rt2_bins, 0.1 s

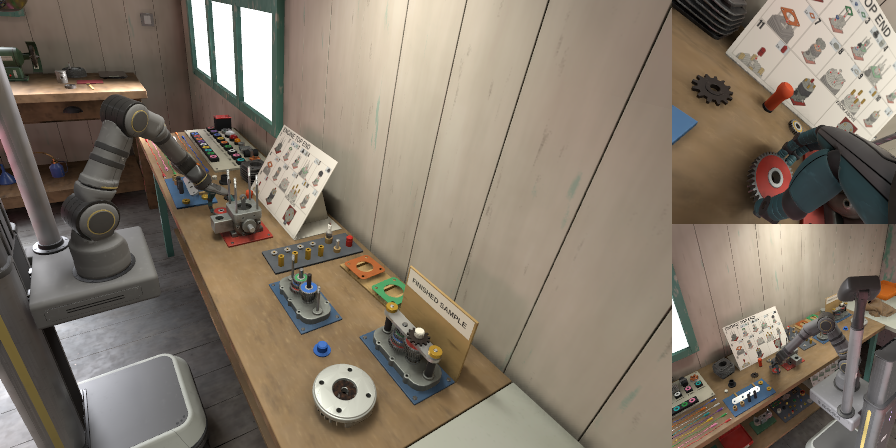R 445 215 27, 0 0 -100, 96 -27 0, 49, tips 13 7 105, 20 69 106, 5 70 105. Base. Camera 106 -1024 726, 49 71 -51, 85 -52 8

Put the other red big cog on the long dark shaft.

0 132 128 149 129 128 130 146 128 128 128 128 128 128 128 128 128 128 128 128
